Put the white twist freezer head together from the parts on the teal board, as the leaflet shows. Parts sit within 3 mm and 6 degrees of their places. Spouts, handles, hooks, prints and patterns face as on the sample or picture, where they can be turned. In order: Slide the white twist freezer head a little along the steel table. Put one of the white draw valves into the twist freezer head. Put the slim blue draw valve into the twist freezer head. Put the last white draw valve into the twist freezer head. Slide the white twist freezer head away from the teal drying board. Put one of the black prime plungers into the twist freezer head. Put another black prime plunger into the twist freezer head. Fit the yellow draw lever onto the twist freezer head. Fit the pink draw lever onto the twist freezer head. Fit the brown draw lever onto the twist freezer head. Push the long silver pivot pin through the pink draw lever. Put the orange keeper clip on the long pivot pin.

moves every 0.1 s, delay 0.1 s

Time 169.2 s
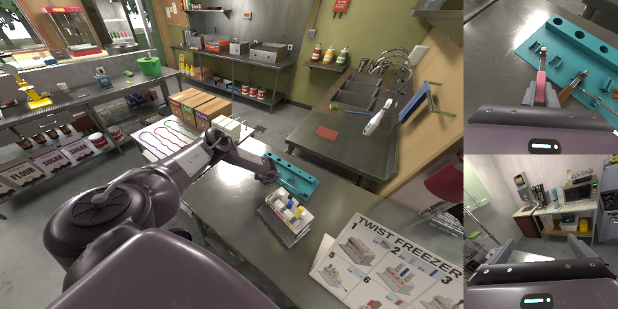C544 R637541134595526483477524406110e570483205 L547680393511577563598500482018e484575337 E540544

L489466487
L485462482499501500500
L484459477499502501500
L484459471498503502500
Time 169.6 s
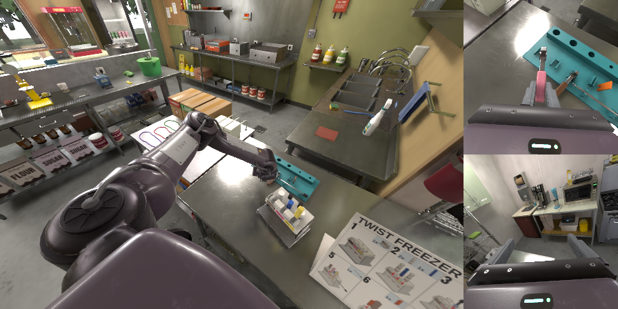C544 R637541134595526483477524406110e570483205 L542664387512577563598500481019e474564342 E540544

L486462464496505503500e479477504
L488468457493508504509e482479501
L490475451492511506500e487484501
L492480447491513507500e492488501
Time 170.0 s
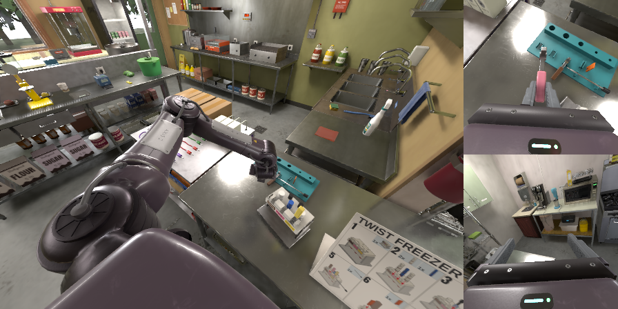C544 R637541134595526483477524406110e570482205 L537649370514582556596503471019e464554344 E540544

L494482446490514507500e496488500
L494484445489514507500e498488499
L494485445489514507500e502488499
L493485444490514507500
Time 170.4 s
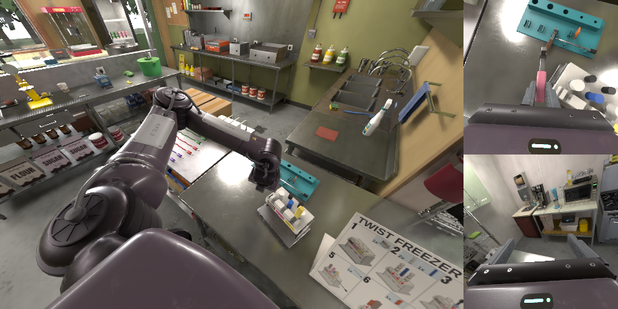C544 R637541134595526483477524406110e570483205 L534641347516590540587506451019e460548344 E540544

L493484444490514507500e510485498
L493487446489514507500e513481497
L493493448489514507500e513489498
L493507454489514507500e514500499
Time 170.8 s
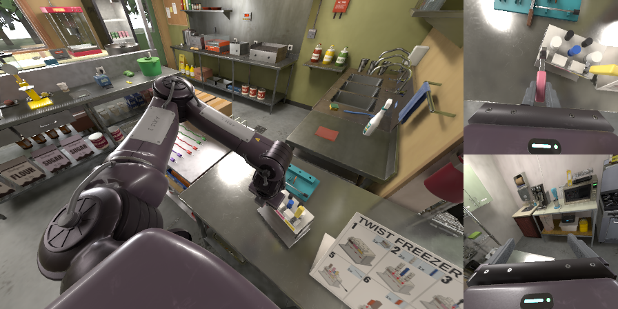C544 R637541134595526483477524406110e570483206 L531635324513596523574506433019e464542344 E540544

L493522463489514507500
L495533477491512506500
L497539490493509504500e509527501
L500536497496506503500e508527501
